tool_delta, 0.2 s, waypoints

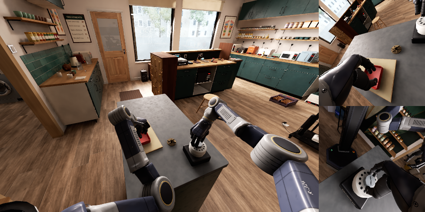R 220 518 415, 0 100 0, -81 0 -59, 33, tips 15 23 124, 24 71 125, 6 71 125, -10 40 64, -21 39 58. L -97 478 447, 0 100 0, -39 0 -92, 20, tips 15 -29 124, 24 -65 125, 6 -64 126, -10 -40 66, -22 -39 59. Base. Camera 1490, 0 54 84, 100 0 0

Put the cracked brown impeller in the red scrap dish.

R500500500500500507484t503534487i498483495m499483493r500500497l501501497 L500500500500500500501t500500500m500500499r500500500l500500500 B500500500
